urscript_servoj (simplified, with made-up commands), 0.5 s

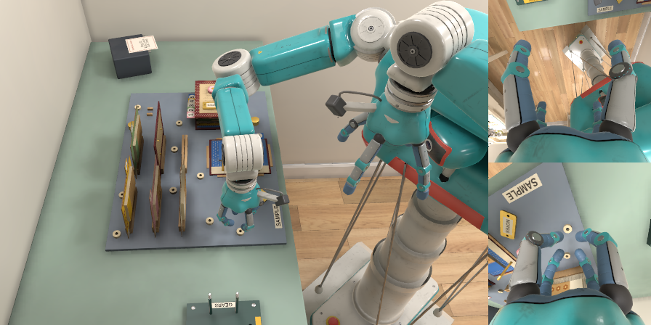R joints 48 51 -44 108 69 -101 72, 431 -255 75, -1 0 -100, 96 -26 -1, 29, tips 0 -21 123, 21 0 123, 0 21 123, -21 0 123. L joints 117 24 -64 82 -64 103 -1, 353 -36 396, 0 0 -100, 0 -100 0, 126, tips 0 73 123, 73 0 123, 0 -73 123, -73 0 123. Torso joints 443. Base. Camera 804 142 883, -45 -48 -75, -75 66 3
right: servoj([0.8310, 0.8826, -0.7765, 1.8876, 1.2100, -1.7567, 1.2556])
right: rq_move(197)
right: set_thumb([0.000, -0.021, 0.123])
right: set_index([0.021, 0.000, 0.123])
right: set_middle([0.000, 0.021, 0.123])
right: set_ring([-0.021, 0.000, 0.123])
left: servoj([2.0433, 0.4275, -1.1087, 1.4389, -1.1223, 1.7983, -0.0212])
left: rq_move(0)
left: set_thumb([0.000, 0.073, 0.123])
left: set_index([0.073, 0.000, 0.123])
left: set_middle([0.000, -0.073, 0.123])
left: set_ring([-0.073, 0.000, 0.123])
set_torso([0.443])
set_base([0.000, 0.000, 0.0000])

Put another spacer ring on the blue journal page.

right: servoj([0.7666, 0.8658, -0.8152, 1.8588, 1.1355, -1.6824, 1.2250])
right: rq_move(196)
set_base([0.000, 0.000, -0.0005])
